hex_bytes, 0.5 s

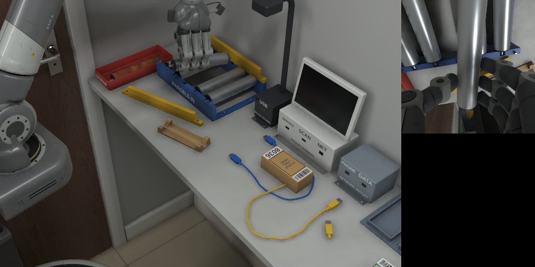R -51 836 1266, -9 99 -12, 42 -8 -90, 28, tips 0 -26 175, 30 25 178, 0 25 178, -30 25 178. Camera 978, -1 66 75, 100 2 0

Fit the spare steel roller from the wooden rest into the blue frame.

9BF6B7A357E17E25BCEA7800800800800800800800800800800800800
